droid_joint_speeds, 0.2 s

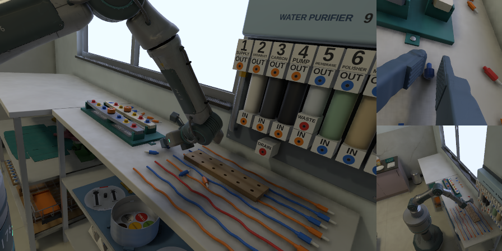R joints 4 51 92 67 65 29, 633 167 868, 1 84 -55, 98 10 17, 20. Torso joints 134. Base. Camera 292 -493 1197, 50 80 -33, 87 -48 15

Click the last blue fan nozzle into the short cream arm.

[0.00, 0.07, 0.00, 0.03, -0.03, -0.07, 0.78, 0.000, 0.000, 0.000, 0.00]
